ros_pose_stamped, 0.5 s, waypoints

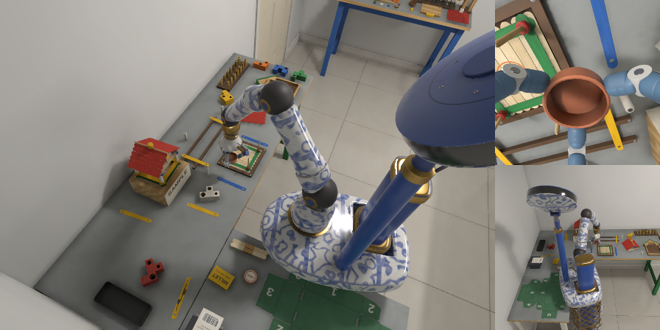R 412 -247 115, 1 1 -100, 90 43 2, 50, tips 0 -34 136, 28 16 133, -28 16 133. Base. Camera 212 563 1183, 9 -59 -80, -98 -19 3
pose: {position: {x: 0.4119, y: -0.2467, z: 0.1146}, orientation: {x: 0.535, y: 0.845, z: 0.009, w: 0.000}}
gripper: {position: 0.0503}
thumb: {thumb_x: 0.0000, thumb_y: -0.0344, thumb_z: 0.1362}
index: {index_x: 0.0284, index_y: 0.0161, index_z: 0.1330}
middle: {middle_x: -0.0282, middle_y: 0.0157, middle_z: 0.1330}
base: {forward: 0.0000, left: 0.0000, turn_left: 0.000}

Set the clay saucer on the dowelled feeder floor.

pose: {position: {x: 0.3836, y: -0.3469, z: 0.0960}, orientation: {x: 0.590, y: 0.807, z: 0.007, w: 0.002}}
gripper: {position: 0.0353}
thumb: {thumb_x: 0.0000, thumb_y: -0.0303, thumb_z: 0.1348}
index: {index_x: 0.0224, index_y: 0.0136, index_z: 0.1304}
middle: {middle_x: -0.0227, middle_y: 0.0133, middle_z: 0.1311}
base: {forward: -0.0001, left: 0.0001, turn_left: 0.000}
